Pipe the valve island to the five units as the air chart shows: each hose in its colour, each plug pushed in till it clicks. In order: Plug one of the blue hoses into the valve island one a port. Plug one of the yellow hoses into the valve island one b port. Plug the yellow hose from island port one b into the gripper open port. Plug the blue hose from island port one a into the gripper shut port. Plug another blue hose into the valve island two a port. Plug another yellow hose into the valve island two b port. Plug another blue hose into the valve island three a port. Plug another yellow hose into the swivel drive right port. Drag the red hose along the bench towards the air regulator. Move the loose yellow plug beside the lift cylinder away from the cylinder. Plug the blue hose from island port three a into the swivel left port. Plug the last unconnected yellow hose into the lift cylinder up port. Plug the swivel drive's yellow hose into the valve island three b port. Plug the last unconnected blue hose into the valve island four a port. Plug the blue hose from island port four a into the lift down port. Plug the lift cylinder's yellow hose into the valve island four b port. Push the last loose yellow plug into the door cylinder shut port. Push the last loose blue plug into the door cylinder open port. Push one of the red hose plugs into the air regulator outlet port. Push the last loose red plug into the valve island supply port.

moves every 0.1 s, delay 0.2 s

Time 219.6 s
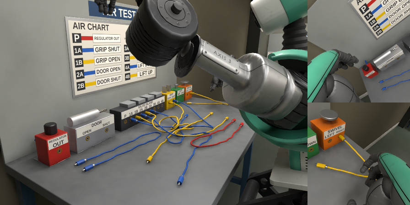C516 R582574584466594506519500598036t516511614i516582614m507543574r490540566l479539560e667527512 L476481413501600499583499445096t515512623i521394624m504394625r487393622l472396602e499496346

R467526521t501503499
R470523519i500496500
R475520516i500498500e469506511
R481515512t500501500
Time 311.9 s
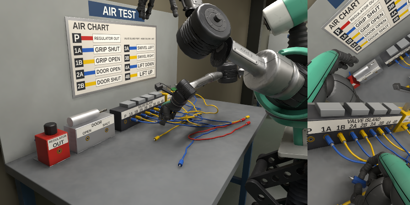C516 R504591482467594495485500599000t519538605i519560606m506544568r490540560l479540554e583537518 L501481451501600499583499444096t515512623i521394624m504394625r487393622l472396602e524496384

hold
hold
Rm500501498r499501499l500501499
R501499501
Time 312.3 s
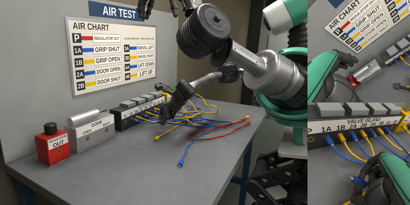C516 R504591482467594495485500599000t519537605i518560606m506544565r490541558l479541552e583537518 L501481451501600499583499444096t515512623i521394624m504394625r487393622l472396602e524496383

hold
Rr500501499
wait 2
R505494510499502500500
R511487522498504500500
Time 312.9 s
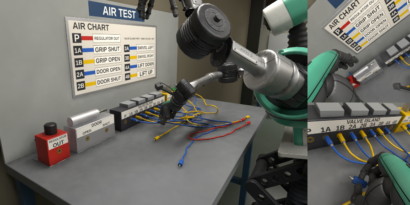C516 R504590483467594495485500599000t519537605i518560606m506545563r490542556l478542551e583537519 L501481451501600499583499444096t515512623i521394624m504394625r487393622l472396602e524496383

R517481536496506501500e517496533
R522479544495508501500e523495539
R525483550495509501500e528487541
R525488551495509501500e531486539
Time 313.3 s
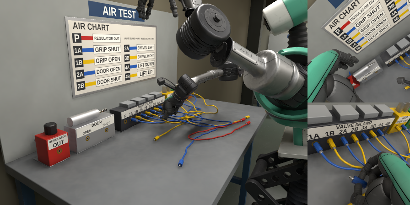C516 R507587488467594495489502599000t519537605i518559606m506545563r490542556l478542551e587536526 L501481451501600499583499444096t515512623i521394624m504394625r487393622l472396602e524496383

R525494552495509501500
R526499552494509501500
R526501553494509501500
R526501553495509501500
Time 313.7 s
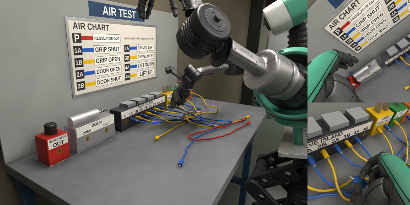C516 R518581511463593492503510599000t519537605i518559606m506545563r490542556l478542551e600532543 L501481451501600499583499444096t515512623i521394624m504394625r487393622l472396602e524496383

R526501553495510501500
R526501552495510502500
R525501552495509502500
R525500552496509502500
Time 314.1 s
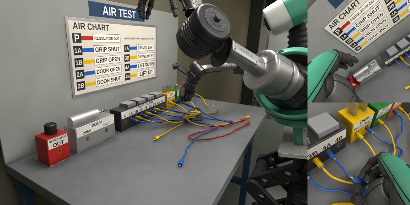C516 R529581533460591490516518597000t520538605i518559607m506545563r490542556l478542551e617533555 L501481451501600499583499444096t515512623i521394624m504394625r487393622l472396602e524496384

R526501553496510502500
R527501552496510503500
R526501552495510503500
R526501552496510503500
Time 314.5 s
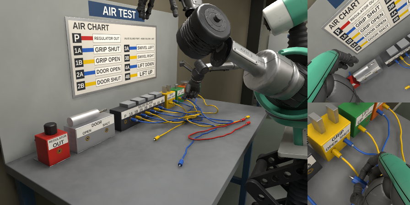C516 R539582555456589489528525593000t520538605i518559607m506545563r490542556l478542551e634534561 L501481451501600499583499444096t515512623i521394624m504394625r487393622l472396602e524496383

R526501552496509503500
R526501553496509504500
R525502553496510504500
R521506551497510503500
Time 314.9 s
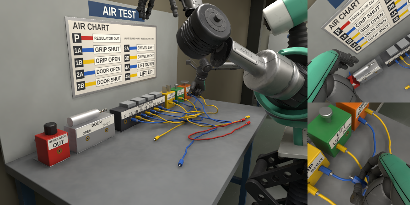C516 R549582573451587490539531587000t520538605i518559607m506545563r490542556l478542551e648534563 L501481451501600499583499444096t515512623i521394624m504394625r487393622l472396602e524496383

R507516544497507502500
R493524535498504502500
R486524523500502501500
R487518513t501519488i505479486r500501499
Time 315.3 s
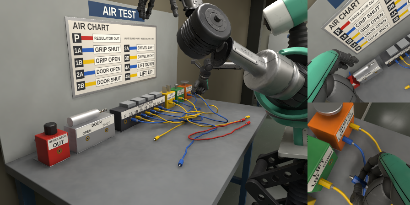C516 R558585597446583492548539578000t520538605i518560607m506545563r490542556l478542551e654535562 L501481451501600499583499444096t515512623i521394624m504394625r487393622l472396602e524496383

R492510504
R497503500
hold
hold
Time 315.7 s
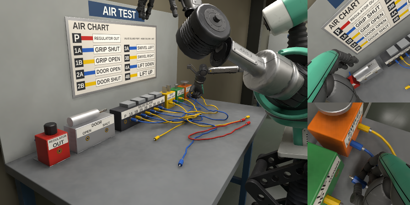C516 R553593604445583493549540577000t520538605i518559607m506545563r490543556l478542551e648537562 L501481451501600499583499444096t515512623i521394624m504394625r487393622l472396602e524496384

hold
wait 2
R499499499
hold
R500500500
